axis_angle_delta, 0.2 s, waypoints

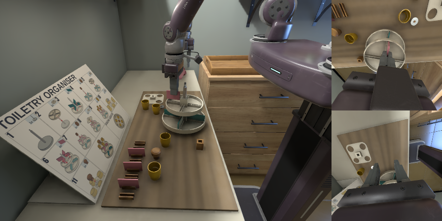R 389 -308 208, 0 0 -100, -100 0 0, 42. L 432 -88 160, 0 0 -100, -29 -96 0, 3. Base. Camera 437 529 449, 5 -85 -52, -100 -4 -2

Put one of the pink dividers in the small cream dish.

left position: -0.4 0.2 -0.6; rotation: 0.75 0.03 0.66 0.1; gripper: 0.0
base: 0.0 0.0 0.0
